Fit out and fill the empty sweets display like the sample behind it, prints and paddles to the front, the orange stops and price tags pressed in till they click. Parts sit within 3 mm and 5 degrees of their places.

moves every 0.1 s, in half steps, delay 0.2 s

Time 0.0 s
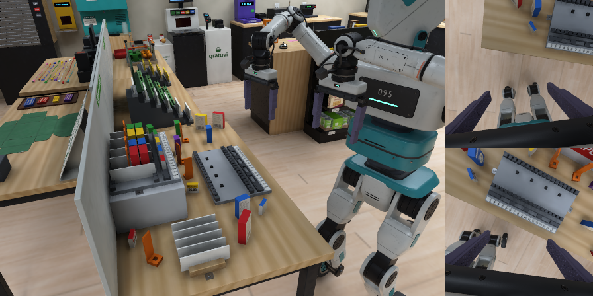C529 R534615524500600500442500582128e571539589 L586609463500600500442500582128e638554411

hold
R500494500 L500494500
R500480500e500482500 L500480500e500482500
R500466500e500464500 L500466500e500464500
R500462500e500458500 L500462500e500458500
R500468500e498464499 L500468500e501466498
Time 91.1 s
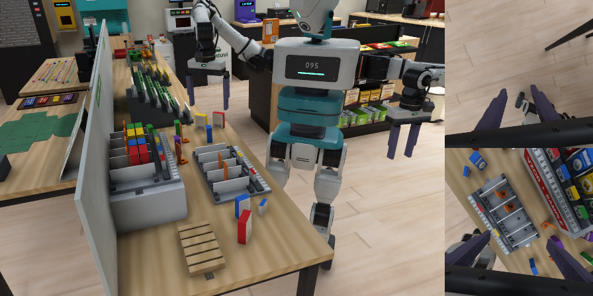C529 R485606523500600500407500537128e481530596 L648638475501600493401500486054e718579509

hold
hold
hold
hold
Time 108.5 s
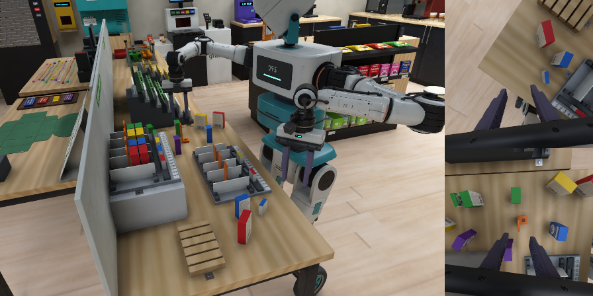C529 R449641579500600499600500504048e475574650 L553638442496600494412500547054e628578428

R497510512500578500500
R498510510500578500500
R496510509500576500500
R497514507500574500500
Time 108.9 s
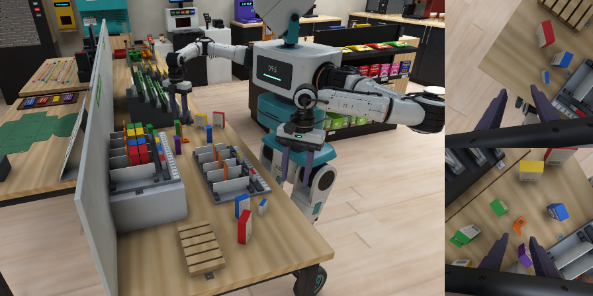C529 R448643582500600500585500447048e476575652 L553638442496600494412500547054e628578428

R498518505501566498500
R498520504500554500500e502498501
R499514502500530500500
hold
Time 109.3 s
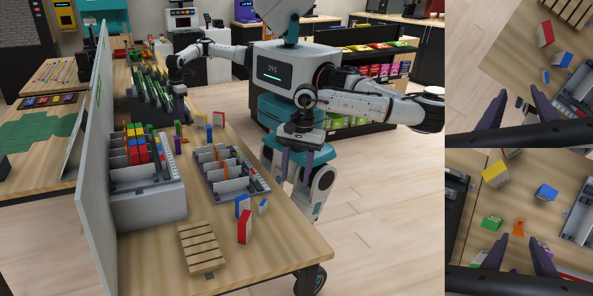C529 R447646584500600500544500410048e477577653 L553638442496600494412500547054e628578428

hold
R500500500500500500500
hold
R500504500
R500528500500502500500
R500554500
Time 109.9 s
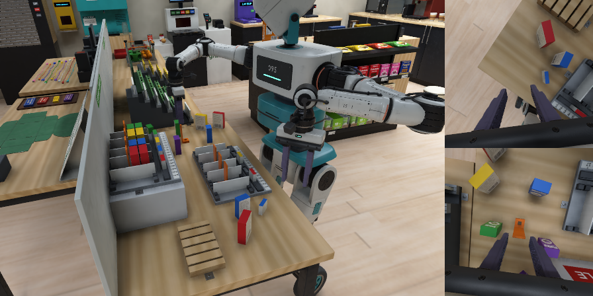C529 R447648584500600500531500405048e477576653 L553638442496600494412500547054e628578428

R500558500500502500500
R500546500499502502460
R500526500499500502460
R500508500500500500460
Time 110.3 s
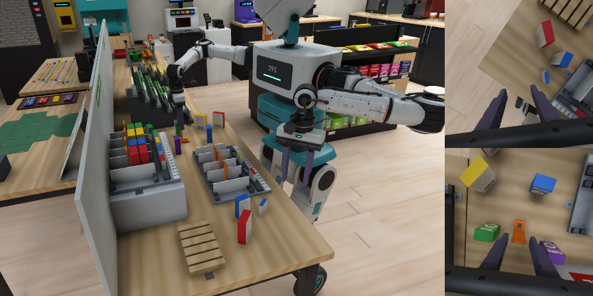C529 R447657584501600500530500405048e476578652 L553638442497600494412500547054e628578428

R500500500500500500460
R500500500500500500490
R500500500500500500490
R500500500500500500490
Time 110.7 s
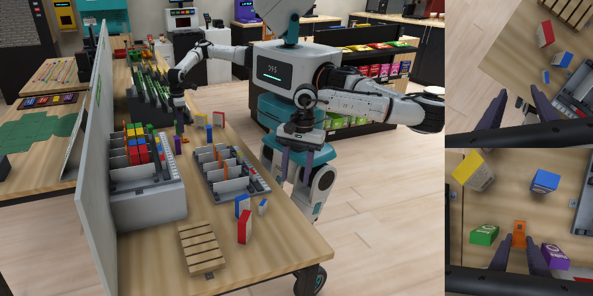C529 R447660584500600500530500404031e476579652 L553638442496600494412500547054e628578428

hold
R503494499
R511470494500494500500
R523442488500484500500
R544434480500460500500
R561440471500438500500
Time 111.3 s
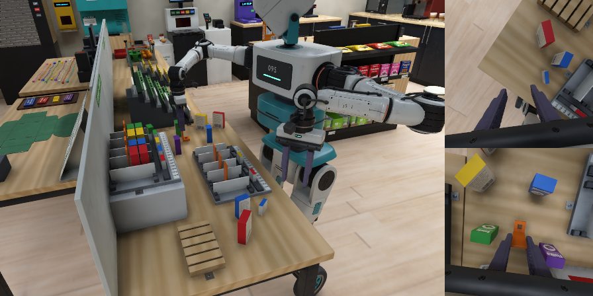C529 R449656583500600500533500406031e476578652 L553638442497600494412500547054e628578428

R561450471501428498500
R554460474501424498500e490482484
R549464474501424498500e488480483
R548464471501424498500e485482480
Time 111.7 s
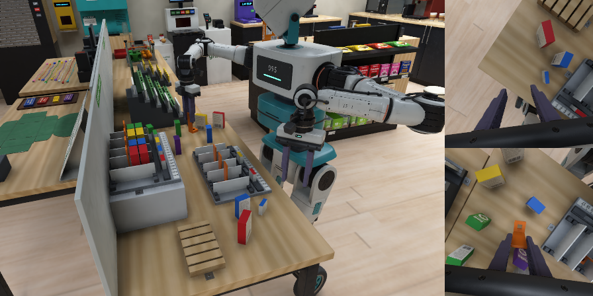C529 R461643577499600500572500431031e476576651 L553638442497600494412500547054e628578428

R543462467501426498500e481482474
R540462465500426500500e480482467
R535462461500424500500e479476460
R532462458501424498500
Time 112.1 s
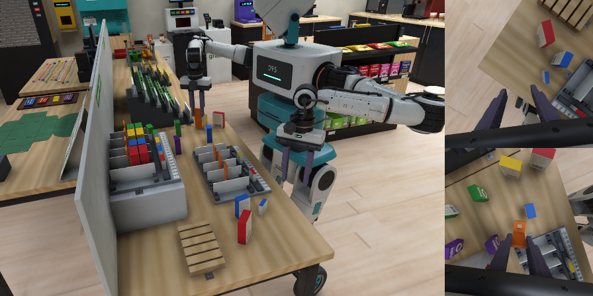C529 R471635570499600500598501483031e472572646 L553638442497600494412500547054e628578428

R528460453501426498500
R524462452498426499500
R520464450498424499500
R517466448500424500500e483476440
